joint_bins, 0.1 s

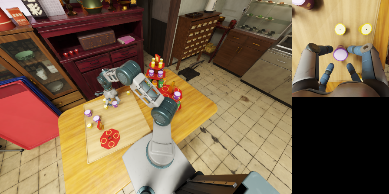R joints 37 -63 47 82 0 51 82, 608 101 830, 0 0 -100, 56 -83 0, 66, tips 0 -42 157, 42 0 157, 0 43 158, -42 0 158. Torso joints 579. Base. Camera 5 124 1545, 54 -32 -78, -51 -86 0

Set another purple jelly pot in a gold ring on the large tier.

127 129 128 128 128 128 140 104 128 128 128 128 128 128 128 128 128 128 128 128 128 128 128 128
